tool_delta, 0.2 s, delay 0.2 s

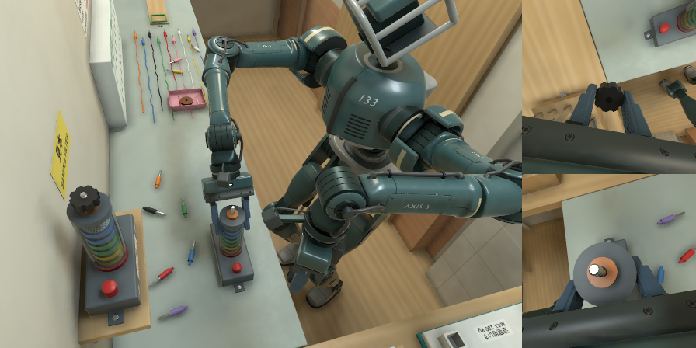R -3 718 471, 16 80 -58, -96 0 -27, 59. L 121 599 296, -14 98 -14, 27 17 95, 35. Base. Camera 856, 7 74 66, 100 -9 0

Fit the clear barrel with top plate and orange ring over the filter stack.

R501500499500500500521 L500500500500500500465
